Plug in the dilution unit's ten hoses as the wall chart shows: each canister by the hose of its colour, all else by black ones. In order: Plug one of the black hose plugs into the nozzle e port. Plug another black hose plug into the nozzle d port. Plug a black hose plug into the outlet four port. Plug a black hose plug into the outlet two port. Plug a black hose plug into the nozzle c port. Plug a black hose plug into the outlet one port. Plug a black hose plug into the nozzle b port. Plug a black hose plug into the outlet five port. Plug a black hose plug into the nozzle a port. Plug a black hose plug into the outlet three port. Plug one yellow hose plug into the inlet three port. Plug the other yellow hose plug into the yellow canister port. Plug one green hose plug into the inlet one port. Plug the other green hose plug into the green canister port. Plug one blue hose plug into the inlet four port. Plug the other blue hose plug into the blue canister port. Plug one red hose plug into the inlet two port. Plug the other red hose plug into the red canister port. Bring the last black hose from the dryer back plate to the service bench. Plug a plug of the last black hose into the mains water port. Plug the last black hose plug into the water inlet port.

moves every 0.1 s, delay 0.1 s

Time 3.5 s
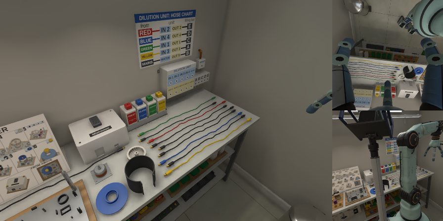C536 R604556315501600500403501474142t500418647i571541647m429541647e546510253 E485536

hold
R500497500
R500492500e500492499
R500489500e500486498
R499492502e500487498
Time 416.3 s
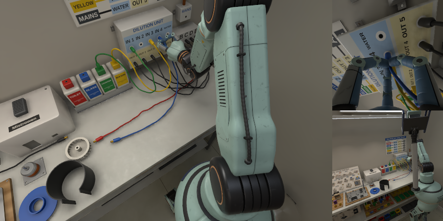C558 R495617425442505581441567454000t500496632i509505633m492504633e532536337 E468558

R492500514t500508495
R491500514
hold
hold
hold
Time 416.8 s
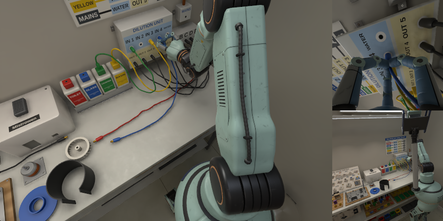C558 R495617426442505581441567454000t500496631i509506632m492505632e532536338 E468558

R496500506t500505497i489493493m512493493
R501500500t500496500i497498498m503498498
R501500498t500486501i506503500m493504500
R501499498t500483501i509506500m490507500
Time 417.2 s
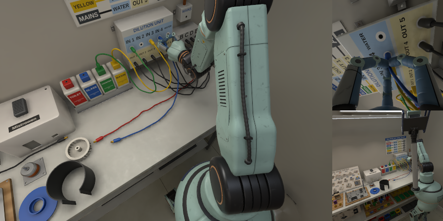C558 R496617424442505581441567454004t500492631i510505631m491504632e533535336 E468558

R502500497t500486502i510507501m489508501
R503500495i508505501m493505501
R505499496i503502501m497501501
R507496496
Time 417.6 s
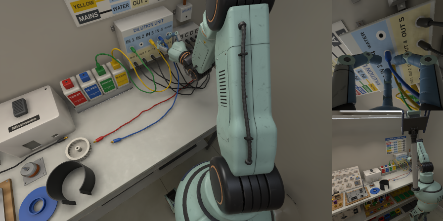C558 R497617423442505581441567454028t500478633i519511632m481511633e534535335 E468558

R516491494t500501500m501499500
R526485490501500500500i499499500
R534484479503494496500
R534488468504487491500
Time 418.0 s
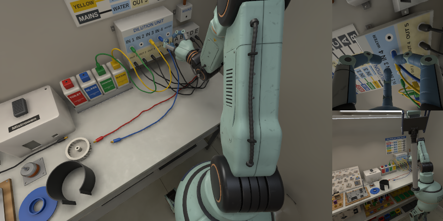C558 R506612419441505581443568455027t500479633i519511633m481510633e538531332 E468558

R518499456506482487500
R495512449507479485500
R477520450508477485500
R468523451508476484500
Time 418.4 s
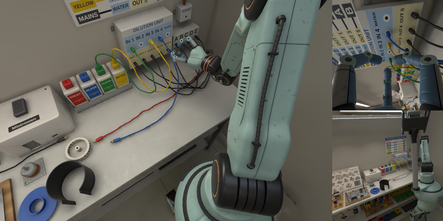C558 R510614399424512563471581450026t500479633i519510633m482510633e548526327 E468558

R465524452508476484500
R465524453508477484500
R464525453507476484500
R463524453507476484500
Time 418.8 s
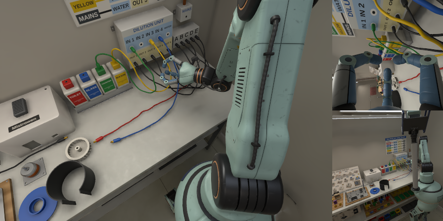C558 R494625377411526537508590457026t500479633i519510633m482510633e545526327 E468558

R463524452508476483500
R464523453508477484500
R464523453508477484500
R464523452507477483500
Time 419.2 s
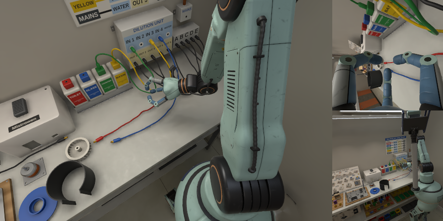C558 R479636356411545510541588476026t500479633i519510633m482510633e535525325 E468558

R464524452507477483500
R465523454507478484500
R466525456507478485500
R469527461507480486500
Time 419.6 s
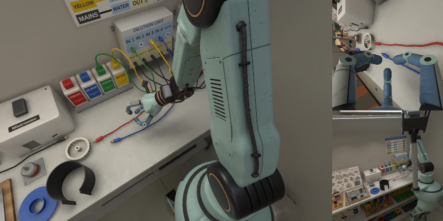C558 R463647334425565488565575505026t500479633i519510633m482510633e521523319 E468558

R476528472506483488500
R483527482505487490500
R490524491503493494500
R494519495501496498500
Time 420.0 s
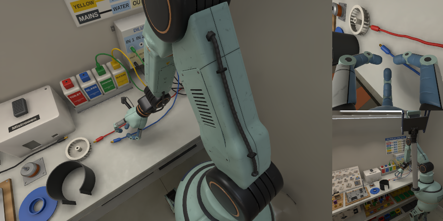C558 R454659323441578479573562527026t500479633i519510633m482510633e507526317 E468558

R498511498500499499500
R500503500
hold
hold
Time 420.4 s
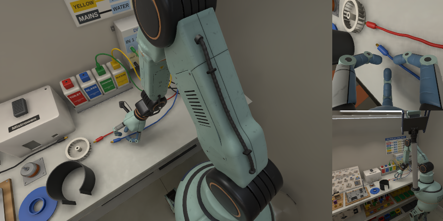C558 R453664322443579478574561528026t500479633i519510633m482510633e503530319 E468558

R492502497
R484504494
R482505492
R484505493500500501500
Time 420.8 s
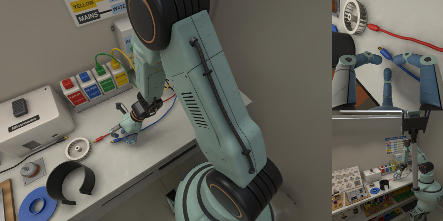C558 R448665320443579478574561528026t500479633i519510633m482510633e500531318 E468558

R488507496
R493508498
R497508498
R499508499
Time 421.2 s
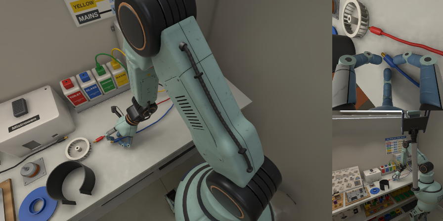C558 R444668318442579478573562528026t500479633i519510633m482510633e496534318 E468558

R500507500
R500506500
R500504500i500501500m500501500
hold
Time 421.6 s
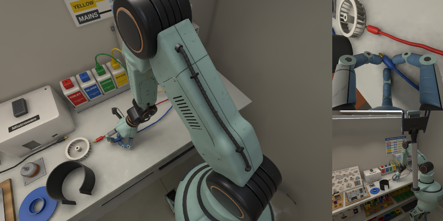C558 R444670318442579478573562528025t500479633i518508632m482508632e494536319 E468558

Ri500503501m500503501
Ri500504501m500504501
Rt500505500i496501501m504501501
Ri496500501m504500501
Rt500505500
Rt500500499i495499500m505499500
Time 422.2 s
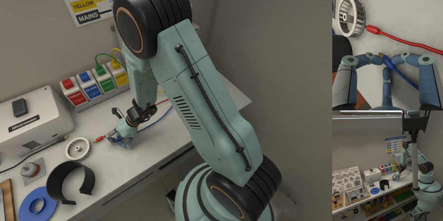C558 R444670318442579478573562528019t500483633i516507632m484507633e494536319 E468558

R499503500t500499500i495499500m505499500
Rt500501499i498501499m502501499
Rt500504498i496500497m504500497
Rt500505498i495500497m505500497
Ri496500498m504500498
Ri495499498m504499498
Rm505499498
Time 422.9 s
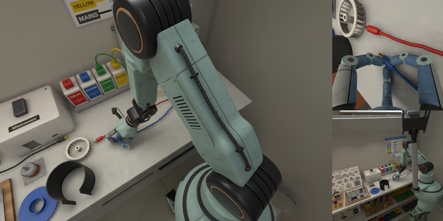C558 R444670318442578478573562528015t500485631i514506632m486506632e494536319 E468558

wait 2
R499500500i494498497m506498497
R499497500
R500493500i492497495m507497495
R500491499t500502500m508497495
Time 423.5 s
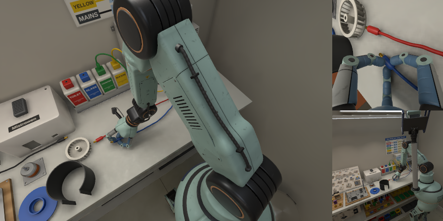C558 R444670318442579478573562528014t500486631i514506632m486506632e495536319 E468558

R500489500t500502499i491497494m509497494
R500486500t500503499m510497494
R500483500i490496493m510497493
R500482500
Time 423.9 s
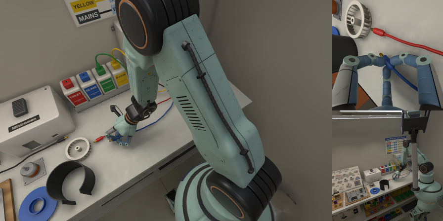C558 R444665318442578478573562528013t500487631i514506632m486506632e497532316 E468558

R501489499
Rm511497493
R499500500
R499500501
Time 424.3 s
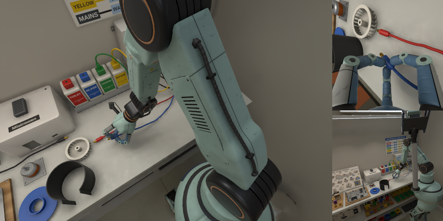C558 R444660318442579478573562528013t500487631i514506632m486506632e500528313 E468558

Ri489496492
Rt500502500
hold
hold
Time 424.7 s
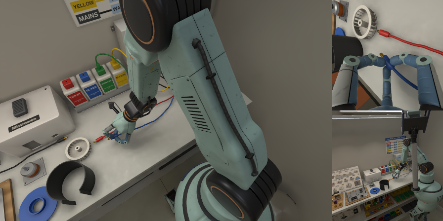C558 R444660318442578478573562528013t500487631i514506632m487506632e500528313 E468558

hold
hold
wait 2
R500497500501499500500
R498485504502494501500
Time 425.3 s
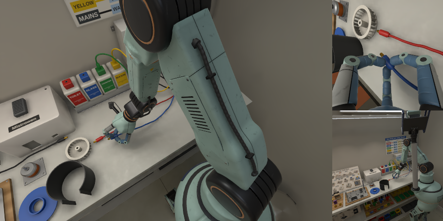C558 R444660318442578478573562528013t500487631i514506632m486506632e500528313 E468558

R495472508504488503500t500501500i488496492m512498492
R492465515507484503500
R488463520509482502500i488497492
R486465522511481500500
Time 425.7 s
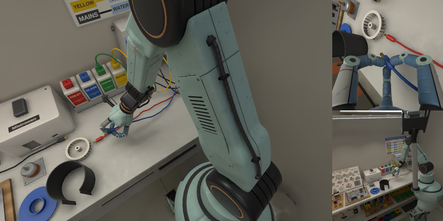C558 R441649322443578474565562544013t500487631i514506632m487506632e504523309 E468558

R485466523512482498500
R486467523514483497500
R486469521515483496500
R486470520515485494500
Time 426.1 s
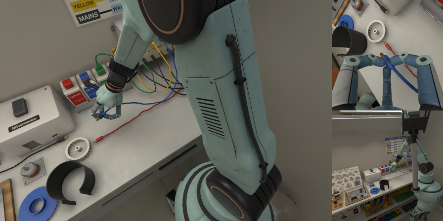C558 R435632333454585476549547574013t500487631i514506632m487506632e508518303 E468558

R487471520516486493500t500500501
R486470521517487493500
R486471521518489493500
R485474523518490492500
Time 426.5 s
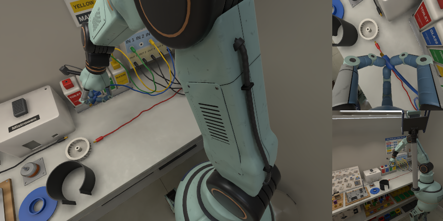C558 R430621341465593487537526589013t500487631i514506632m487506632e507516300 E468558

R483478525519491491500i488497491
R482483527519493491500
R481487529520494491500
R480492530520495490500
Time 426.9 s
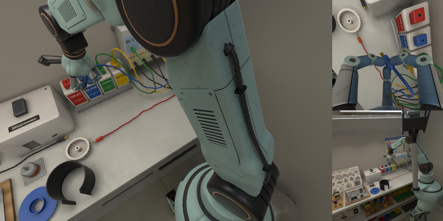C558 R423610353477597510525495597013t500487632i514506632m487506632e502518298 E468558

R479496531520497490500
R479499532521498491500
R480502530521498491500
R481508528521498491500
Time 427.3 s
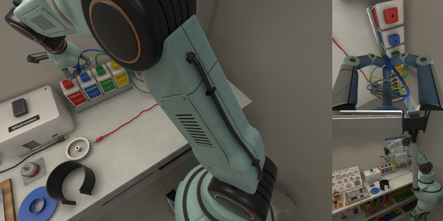C558 R414607368490592538517464592013t500487632i514506632m486506632e492525300 E468558

R482515526520498491500
R488519518516498491500m513499491
R493521509511498492500
R498520504506498495500
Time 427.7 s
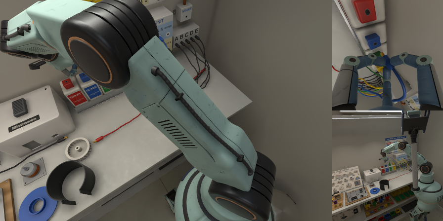C558 R407612379501579562508439578013t500486632i514506632m486506632e480536302 E468558

R500516501
R501509500501500500500
hold
R500501500
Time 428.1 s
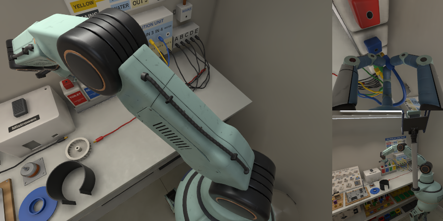C558 R407618380503575566504434575013t500487632i514506632m487506632e477540302 E468558

hold
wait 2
R500502498500500498500
R500504497499500497500
R500505497499500497500
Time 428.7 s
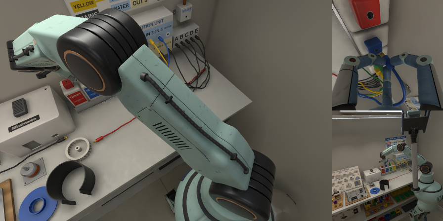C558 R407619380504575566504434575013t500487632i514506632m487506632e477540302 E468558

R501505497500500497500
R500506498
R500506500
R500505500
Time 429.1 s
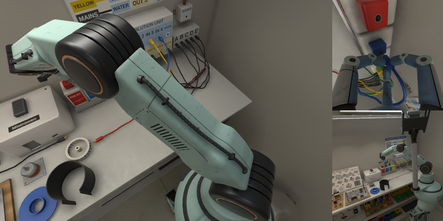C558 R407621379507575566501434575013t500487632i514506632m487506632e475542302 E468558

R500505500
R500503500
hold
hold
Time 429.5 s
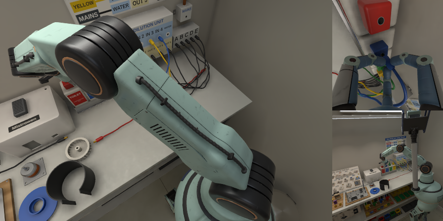C558 R407623379507575566501434575013t500487632i514507632m487506632e475543303 E468558

hold
R500503500t500501500i485495490m515497490
R500505500t500504498i483494487m517496487
R500506500i482494486
R500507500i483494487m518496487
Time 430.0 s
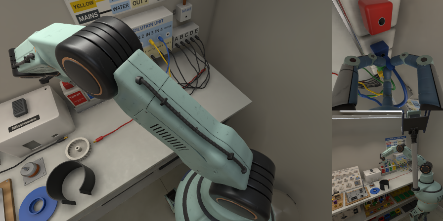C558 R407623379506575566501434575013t500487631i514507632m487507632e475543303 E468558

R500507501
R500505501t500503499
hold
hold
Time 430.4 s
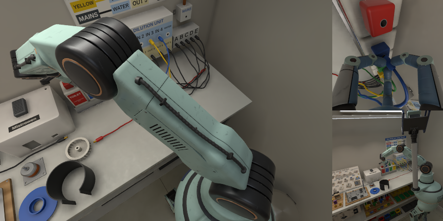C558 R407624379506575566501434575013t500488631i514508632m487508631e474543303 E468558

R500504500499500499500
Rt500501500i490496494m509497494
Rt500500499i499500500m501500500
Rt500498500i502501500m498501500
Rt500496500i503502500m497502500
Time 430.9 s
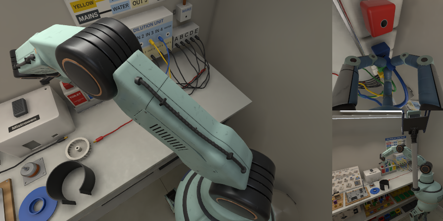C558 R407625379507575565501434575013t500488631i514508632m487508632e474544303 E468558

R500502501
hold
Rt500499500i500499500
Ri499499500
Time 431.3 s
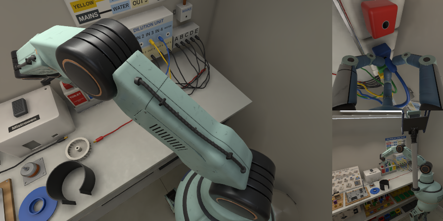C558 R407626379507575565501435576020t500485631i517510632m484509632e474544303 E468558

R500498500496500501500
R501495501489500502500
R501493502485501502500
R500492503483501502500
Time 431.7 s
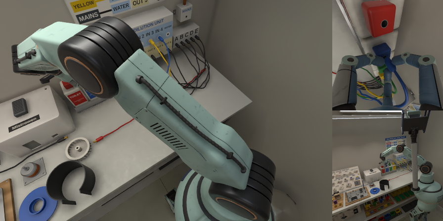C558 R407625379506580559501440580020t500484631i516509632m484510632e475543304 E468558

R500493502483500502500t500498500
R500494502483500502500t500497501i501501500
R500493502483500502500i501501501m500500501
R500493502483500502500t500498502
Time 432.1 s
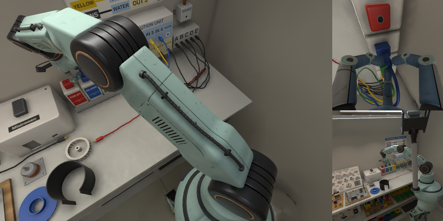C558 R407622379504593537504462593020t500483631i516509632m484510632e476547310 E468558

R500493503482501502500t500499501
R500494503482501502500
R501496502487500502500m499500500
R501498501494500501500
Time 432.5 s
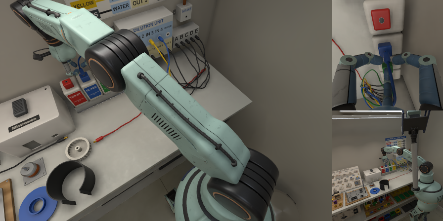C558 R407619379501599512505488599022t500481632i517509633m484510633e475559319 E468558

hold
hold
hold
hold
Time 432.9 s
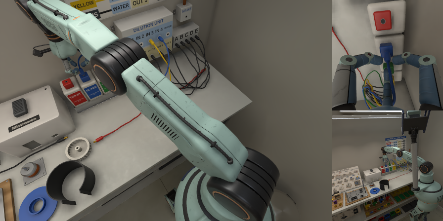C558 R407618379500600507505493600023t500481632i517509633m483510633e474564321 E468558

Rt500505500i496498500m504498500
hold
Ri496498500m504498500
Rt500504500i495498500m504498500
Rt500504500i496498500m504498500
